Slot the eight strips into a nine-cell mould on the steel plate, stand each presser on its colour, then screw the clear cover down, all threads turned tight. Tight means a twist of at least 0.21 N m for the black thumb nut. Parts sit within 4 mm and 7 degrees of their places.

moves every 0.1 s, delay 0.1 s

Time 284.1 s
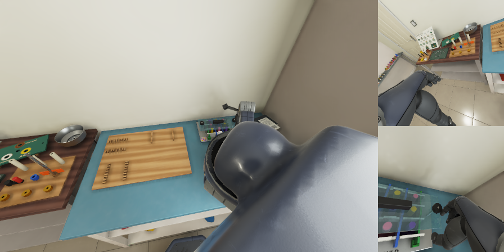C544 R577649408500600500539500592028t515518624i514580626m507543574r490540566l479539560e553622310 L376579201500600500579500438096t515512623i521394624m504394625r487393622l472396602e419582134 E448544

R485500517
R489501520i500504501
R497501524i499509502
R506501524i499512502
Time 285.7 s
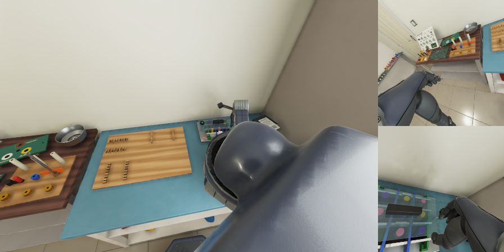C544 R571649413500600500539500592021t515518624i516566624m507543574r490540566l479539560e553620314 L376580201501600500579500438096t515512623i521394624m504394625r487393622l472396602e419582135 E448544

R517500517i499513501
R521500505i500503500
R515499499i500498500
Ri500496500
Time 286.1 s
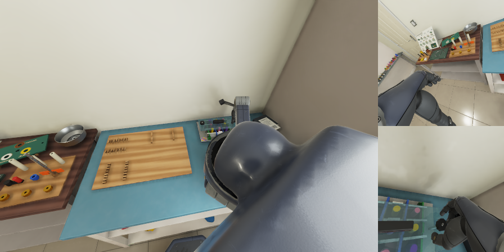C544 R575650419500600499539501592028t515518624i515579626m507543574r490540566l479539560e554615319 L376579201500600500579500438096t515512623i521394624m504394625r487393622l472396602e419582134 E448544

hold
hold
hold
hold
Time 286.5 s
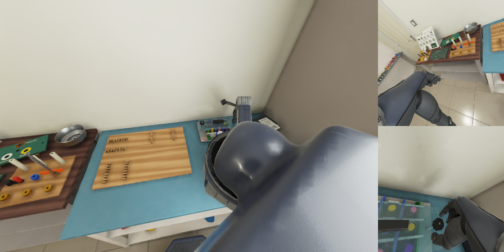C544 R577650419500600500539500592026t515518624i515575626m507543574r490540566l479539560e555614320 L376580201501600500579500438096t515512623i521394624m504394625r487393622l472396602e419582134 E448544

Rt500499500i500502500m500500501
Rt499493501i501509501m499501512
Rt499482501i504519501m498514534
Rt500475499i507525499m499544547
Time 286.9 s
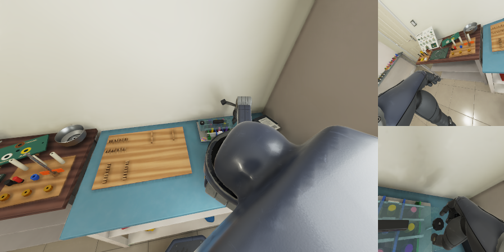C544 R577650419500600500539500592033t515514625i516582626m506543582r490540566l479539560e555614320 L376579201500600500579500438096t515512623i521394624m504394625r487393622l472396602e419582134 E448544

Rt501477498i506517499m501557536
Ri505511498m502546516
R501501499t500494499m501526502
hold
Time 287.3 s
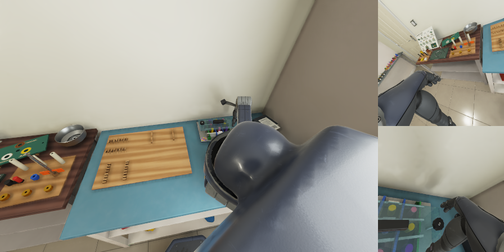C544 R577650419500600500539500592096t515488623i523604625m506601626r490540566l479539560e555614320 L376580201500600500579500438096t515512623i521394624m504394625r487393622l472396602e419582134 E448544

hold
R501499499500496500500t500507501i500496501m500498499
R501499499501492500500t500516502i500486501m500489500
R501499499501488500500t500515501i500486501m500488500
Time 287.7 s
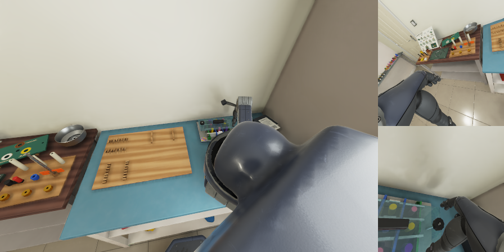C544 R577650419501600500535500594096t515492624i524602625m506604625r490540566l479539560e555614320 L376579201500600500579500438096t515512623i521394624m504394625r487393622l472396602e419582134 E448544

R500499499500484500500t500512500i500489500m500488500
R501499499500482500500t500511500i500489500m500488500
R501499499500482500500t500514500i500489500m500488500
R500499500500482500500t500506500i500489500m500488500
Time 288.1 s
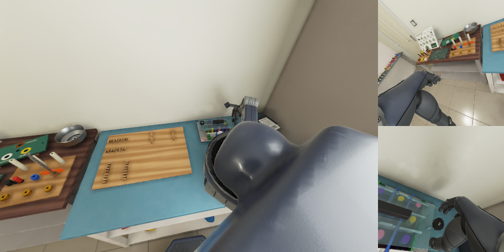C544 R577650419501600500511500599061t515510625i524585626m506587625r490540566l479539560e557613319 L376579201500600500579500438096t515512623i521394624m504394625r487393622l472396602e419582134 E448544

R500499499500482500500t500503500i500495500m500493500e509490503
R501499499500482501500t500502500i500496500m500495500
R501499499500482501500m500496500
R500499499500482500500t500503500
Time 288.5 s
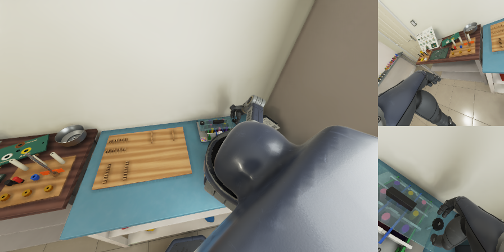C544 R577650420500600500484500599046t515516625i524577626m506577625r490540566l479539560e561609321 L376580201500600500579500438096t515512623i521394624m504394625r487393622l472396602e419582134 E448544

R500500499500482500500t500504499i500497499
R501500499500486500500t500501500i500499500
R501499499501490500500
Ri500501500
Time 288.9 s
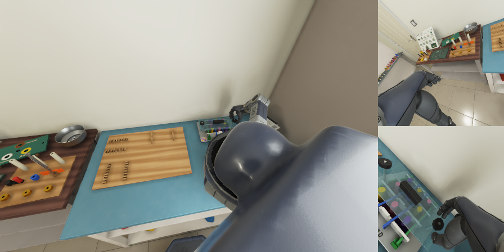C544 R577650419500600500463500593041t515519624i524574625m506575625r490540566l479539560e562604325 L376580201500600500579500438096t515512623i521394624m504394625r487393622l472396602e419582134 E448544

R500499499500498500500
R500499499
hold
Rt500504500i500497500m500497500
R501500499t500511498i499495499m500495499r500500499l500500499
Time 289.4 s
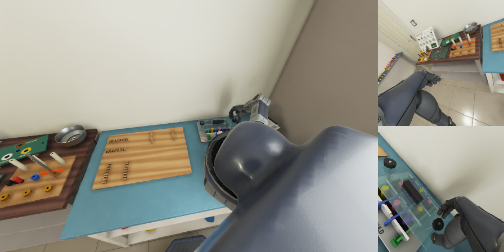C544 R577650419500600500458500591042t515518625i524575625m506575625r490540566l479539560e562603326 L376580201500600500579500438096t515512623i521394624m504394625r487393622l472396602e419582134 E448544

R502501499t500504500i500497500m500497500r500500501l501500500
Rt500504500i500496500m500495500r500500501
hold
Rt500503500i500496500m500495500
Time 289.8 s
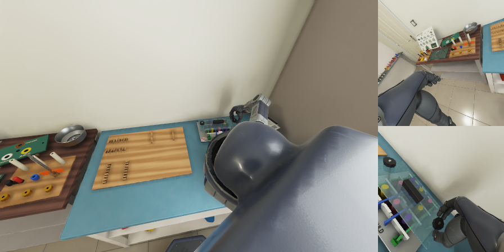C544 R577650419500600500458500591031t515524624i524571625m506570625r490540566l479539559e562603326 L376580201500600500579500438096t515512623i521394624m504394625r487393622l472396602e419582134 E448544

Rt500504500i500496500m500495500r500500499
Ri500496500m500495500
Rt500499500i500501500m500498500
Rt501515495i499494498m500494497r500500499l500500499
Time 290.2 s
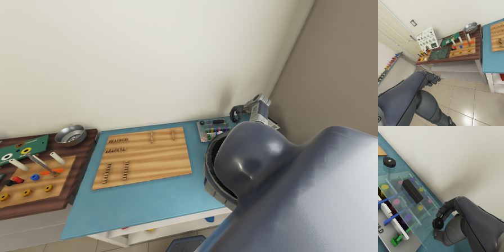C544 R577650419500600500458500591025t515526625i524567625m506565626r490540566l479539560e562603326 L376580201500600500579500438096t515512623i521394624m504394625r487393622l472396602e419582134 E448544

Rt503531489i498486496m500487494r500500497l500500497
Rt503532487i498485495m499486493
R500499499500501500500t502529489i498486496m499487494r500500497l501500497
R500499500500502500500m500486494r500500497
R500499500500503500500t503529488i498485495m500486494l501501498
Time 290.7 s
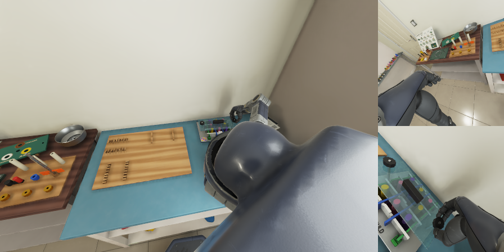C544 R577650419500600500459500591021t515529624i524566625m505564625r490540562l479539556e562603326 L376580201500600500579500438096t515512623i521394624m504394625r487393622l472396602e419582134 E448544

R500499500500503500500t504532487i498484495m500485494r500500497l500500498
R500499499500504500500t504536484i498483494m499483492l500500498
R500499499500504500500t505539481i497481493m499482491r500501497l500500498
R500499499500505500500l500501498
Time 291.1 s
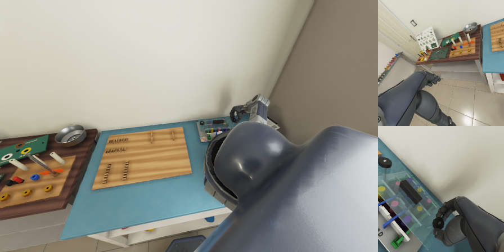C544 R577650419500600500464500593020t514529624i524565625m506564625r490540559l479539553e562604325 L376580201500600500579500438096t515512623i521394624m504394625r487393622l472396602e419582134 E448544

R500499500501511500500r500501498
R501499500501518500500
R501499500500522500500r499501499l500501499
R500499500500521500500
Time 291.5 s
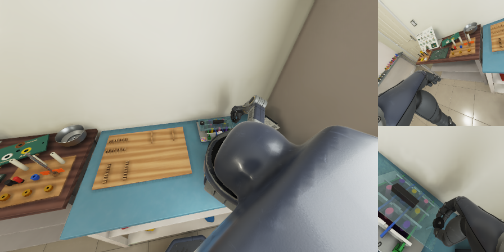C544 R577650419500600500483500599020t514529624i524565625m504564624r490541557l479540552e561608322 L376580201500600500579500438096t515512623i521394624m504394625r487393622l472396602e419582134 E448544

R500499500500516500500
R500499500500511500500t506538482r500501499l500501500
R501498500500508499500
R501499500500507499500
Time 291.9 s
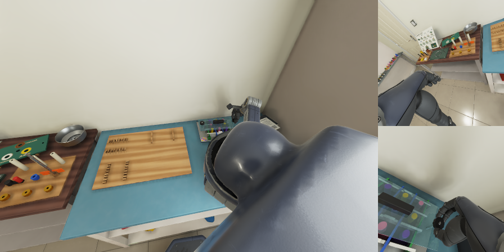C544 R577650419500600500503500600020t514529624i523565625m504564624r490542557l478541551e559612320 L376580201500600500579500438096t515512623i521394624m504394625r487393622l472396602e419582134 E448544

R501499500500507500500e501502498
R501498500501509500500
R501499500500514500500
R500499500500519500500
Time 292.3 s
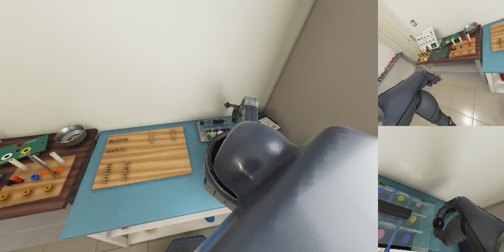C544 R577650419500600500518500598020t515529624i523565625m504563624r490542556l478542551e558613319 L376579201500600500579500438096t515512623i521394624m504394625r487393622l472396602e419582134 E448544

R500499500500522500500
R500499500500522500500
R501499499500522500500
R500499499500522500500
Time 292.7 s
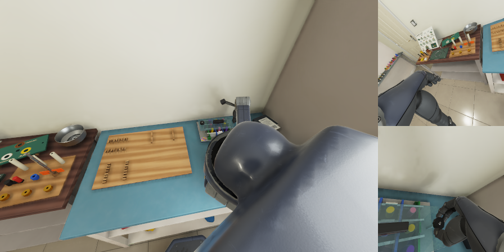C544 R577650419500600500548500588020t514529624i523565625m504564625r490542556l478542551e555615320 L376579201500600500579500438096t515512623i521394624m504394625r487393622l472396602e419582134 E448544

R500499499500522499500
R500499499500522499500
R501499499500523500500
R501499499500523500500e495489514
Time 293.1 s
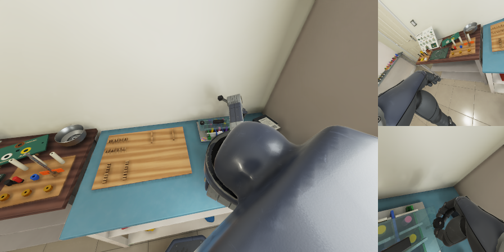C544 R577650419501600500574500567020t513530624i524565625m504564625r490542556l478542551e551614323 L376579201500600500579500438096t515512623i521394624m504394625r487393622l472396602e419582134 E448544

R500498499500522500500
R500499499500521500500
R500499499500517500500
R501498499500513500500t510538482i497481493m501481491r500501500
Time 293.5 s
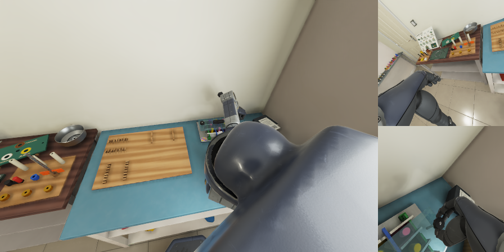C544 R576650419501600500591499541020t511530623i524565625m504565625r490542556l478542551e548610329 L376580201500600500579500438096t515512623i521394624m504394625r487393622l472396602e419582134 E448544

hold
hold
R500499499500501500500
hold
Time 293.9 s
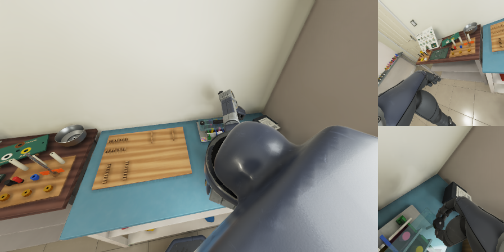C544 R577650419501600500594500533020t511530624i524565625m507565625r490543556l478542551e547608331 L376580201500600500579500438096t515512623i521394624m504394625r487393622l472396602e419582134 E448544

Rt512538482m498480491
hold
hold
hold
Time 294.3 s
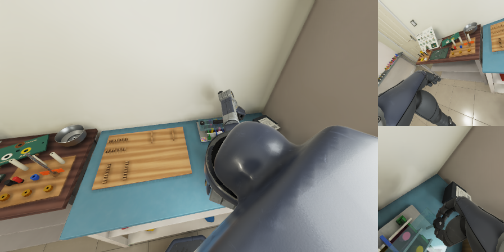C544 R577650419501600500595499533020t512530624i524565625m505565625r490543556l478542551e547607332 L376580201500600500579500438096t515512623i521394624m504394625r487393622l472396602e419582134 E448544

R500498498
hold
hold
Rt512538481i497480492
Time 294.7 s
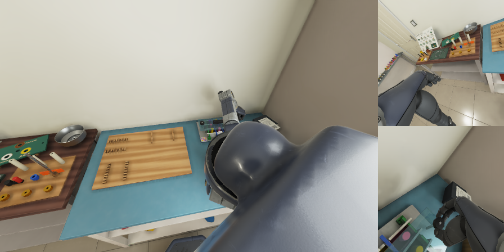C544 R576650419501600500594499533020t513530624i524565625m505564625r490543556l478542551e547608331 L376580201500600500579500438096t515512623i521394624m504394625r487393622l472396602e419582134 E448544

hold
Rt506521493i498490497m501490496
Rt499500500i499500500m500500501
Rt499499500i500501500m500502500
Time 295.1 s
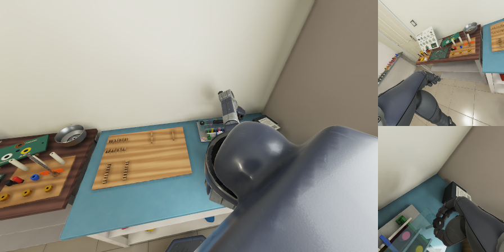C544 R576650419501600500595499533021t514529624i524566625m505565625r490543556l478542551e547608331 L376580201500600500579500438096t515512623i521394624m504394625r487393622l472396602e419582134 E448544

Rt499498500i500502500m499502500
R500499499t500497500i500503500m499503499
Rt501491500i500508500m500507500r500499502l500499501
Rt501491500i500510500m501508500r500500504l501498505
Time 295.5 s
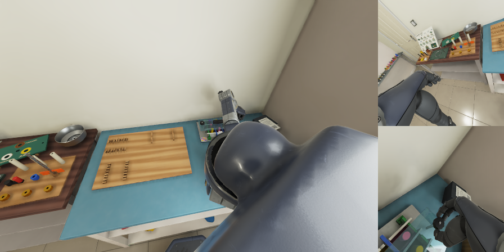C544 R576650419501600500595499532028t513526624i524570625m504569625r490543556l478542551e547607332 L376580201500600500579500438096t515512623i521394624m504394625r487393622l472396602e419582134 E448544

Rt502494500i500505500m502505500r500499504l500499503
Ri499500500l501498503
Ri500498500r500497504l501498503
Ri500499500r500498504
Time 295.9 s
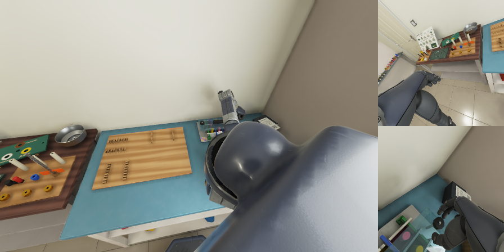C544 R576650419501600500595499532042t515518624i524576625m506575625r490542561l478539555e547607332 L376580201500600500579500438096t515512623i521394624m504394625r487393622l472396602e419582134 E448544

Rr500499504l500500502
Rl500500501
Rl500500501
Rr500500501l500500501
R500499499500497500500
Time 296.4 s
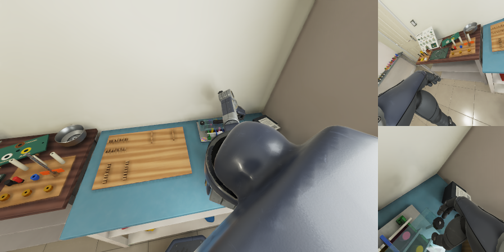C544 R576650419501600500595499532042t515518624i524575625m506575625r490540565l479538558e547607332 L376580201500600500579500438096t515512623i521394624m504394625r487393622l472396602e419582134 E448544

R500499499500491500500
R501499499500484500500
R501500499500478501500
R501500499500474501500
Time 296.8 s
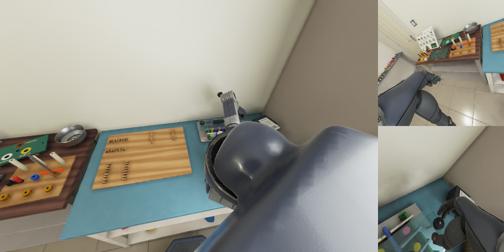C544 R576650419501600500587500549042t515518624i524575625m506575625r490540566l478539559e548610329 L376580201500600500579500438096t515512623i521394624m504394625r487393622l472396602e419582134 E448544

R500499499500473500500
R500499499500473500500
R500499499501473500500e512505487
R501500499501473500500
